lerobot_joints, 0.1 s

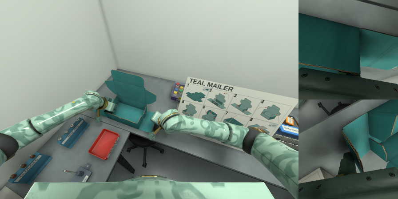R joints 46 28 -76 119 55 -103 144, 395 -49 42, 43 16 -89, 43 83 36, 0. L joints 44 47 -60 100 62 -69 47, 517 231 19, 45 -18 -88, 37 93 0, 3. Torso joints 392. Base. Head 0 50. Camera 124 -1 565, 64 0 -76, 0 -100 0
{"right_j1.pos": 45.5, "right_j2.pos": 28.2, "right_j3.pos": -75.9, "right_j4.pos": 119.2, "right_j5.pos": 55.3, "right_j6.pos": -103.3, "right_j7.pos": 144.0, "right_grip.pos": 0, "left_j1.pos": 43.8, "left_j2.pos": 47.2, "left_j3.pos": -60.4, "left_j4.pos": 99.7, "left_j5.pos": 62.4, "left_j6.pos": -69.0, "left_j7.pos": 46.6, "left_grip.pos": 2, "t1.pos": 392.3, "forward.pos": 0.0, "left.pos": 0.0, "turn_left.pos": 0.0, "pan.pos": 0.0, "tilt.pos": 49.9}

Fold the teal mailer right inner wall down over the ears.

{"right_j1.pos": 53.5, "right_j2.pos": 18.0, "right_j3.pos": -75.7, "right_j4.pos": 113.1, "right_j5.pos": 74.4, "right_j6.pos": -123.7, "right_j7.pos": 152.8, "right_grip.pos": 0, "left_j1.pos": 43.3, "left_j2.pos": 46.8, "left_j3.pos": -60.5, "left_j4.pos": 99.5, "left_j5.pos": 60.9, "left_j6.pos": -68.5, "left_j7.pos": 47.1, "left_grip.pos": 0, "t1.pos": 392.6, "forward.pos": 0.1, "left.pos": 0.0, "turn_left.pos": 0.0, "pan.pos": 0.0, "tilt.pos": 49.9}
